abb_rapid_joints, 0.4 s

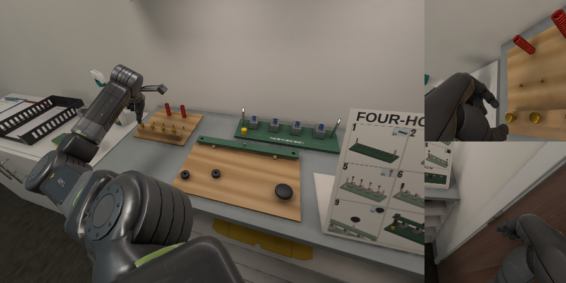R joints 119 82 -64 120 -85 102 -142, 346 -362 312, 0 0 -100, 100 0 0, 96, tips 15 -12 123, 21 106 124, 4 106 125, -13 107 122, -28 104 102. L joints 126 129 -94 95 41 -87 25, 82 784 87, -24 7 -97, -30 -95 1, 17, tips 15 -25 124, 15 -69 126, 7 -43 74, -10 -41 66, -21 -39 59. Torso joints 246. Base. Head 62 39. Camera 70 77 493, 31 69 -66, 88 -47 -7
T_ROB_R: MoveAbsJ [118.7,81.9,-64.0,120.0,-84.9,102.2,-141.8], vmax, fine, tool0;
T_ROB_R: g_MoveTo 96.0;
T_ROB_R: Set_thumb [15.0,-12.0,123.1];
T_ROB_R: Set_index [21.1,105.6,124.2];
T_ROB_R: Set_middle [4.0,106.2,125.3];
T_ROB_R: Set_ring [-12.5,106.7,121.6];
T_ROB_R: Set_little [-28.2,104.4,102.2];
T_ROB_L: MoveAbsJ [125.7,129.1,-93.6,95.4,40.7,-87.3,25.4], vmax, fine, tool0;
T_ROB_L: g_MoveTo 16.5;
T_ROB_L: Set_thumb [15.2,-24.8,124.0];
T_ROB_L: Set_index [15.3,-69.3,125.7];
T_ROB_L: Set_middle [6.6,-43.5,73.9];
T_ROB_L: Set_ring [-9.7,-40.6,65.8];
T_ROB_L: Set_little [-21.0,-39.1,59.5];
Set_torso [246.3];
Set_base [0.0,0.0,0.0];
Set_head [62.2,39.2];

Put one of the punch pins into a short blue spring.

T_ROB_L: MoveAbsJ [126.0,130.6,-97.2,96.0,39.1,-84.4,27.7], vmax, fine, tool0;
T_ROB_L: g_MoveTo 15.9;
T_ROB_L: Set_thumb [15.2,-25.8,124.5];
T_ROB_L: Set_index [15.2,-67.2,125.7];
T_ROB_L: Set_middle [6.5,-43.1,73.4];
T_ROB_L: Set_little [-21.0,-39.3,60.0];
Set_base [-0.1,0.1,0.0];
Set_head [62.0,39.1];
